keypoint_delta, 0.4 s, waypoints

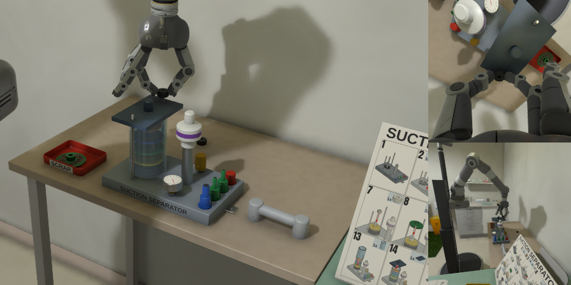R -86 557 1310, 0 100 0, -100 0 -2, 20, tips 0 -23 175, 30 102 174, 0 20 177, -30 95 176. Base. Camera 782, 3 47 88, 100 -6 0

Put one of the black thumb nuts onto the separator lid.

R500508499485500501515500503t500506498i500506496m500490496r500500500 B500500500
